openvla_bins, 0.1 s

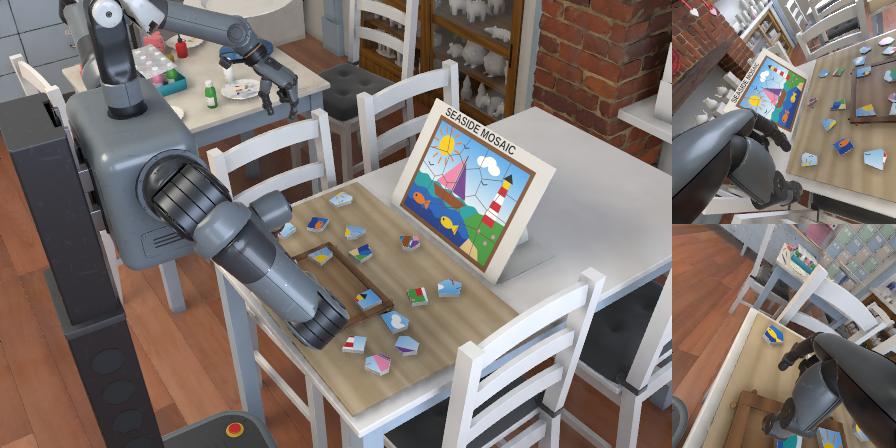R -170 68 1782, 5 79 61, -29 -58 76, 40, tips 17 8 123, 27 84 126, 6 44 75, -13 40 67. L -135 -281 1886, 5 80 59, -96 -13 26, 26, tips 17 -17 124, 26 -75 125, 6 -43 75, -13 -40 66. Base. Camera 1903, -6 -80 -59

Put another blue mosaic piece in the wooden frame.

114 117 145 128 139 137 106 128 128 128 128 128 128 128 128 128 128 128 128 128 128 128 128 128 128 69 128 128 128 128 128 128 128 128 128 128 128 128 128 128 128
